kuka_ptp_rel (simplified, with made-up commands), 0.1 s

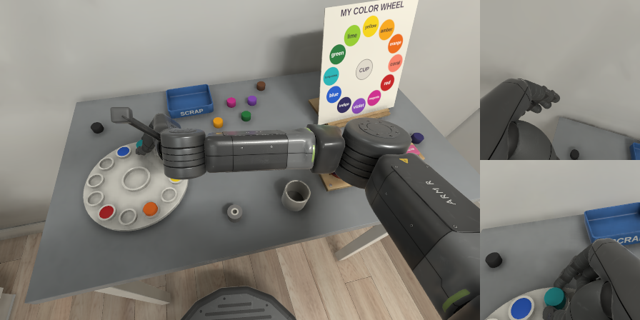R joints 80 6 -87 99 20 -67 127, 504 194 30, 13 70 -71, 98 -18 0, 13, tips 15 26 124, 15 64 126, 6 45 62, -10 43 56, -22 42 51. L joints 42 77 14 122 77 -87 84, 456 375 298, 45 -55 -70, -77 -64 0, 96, tips 15 12 123, 21 -106 124, 4 -106 125, -13 -107 122, -28 -104 102. Torso joints 185. Base. Camera 151 -3 455, 57 -5 -82, -7 -100 1

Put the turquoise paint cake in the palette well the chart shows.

R: PTP_REL {A1 0.07, A2 0.22, A3 0.10, A4 0.18, A5 0.14, A6 0.00, A7 -0.11}
R: GRIP(16.0)
R: SET_index({index_x 0.1, index_y 1.5, index_z -0.1})
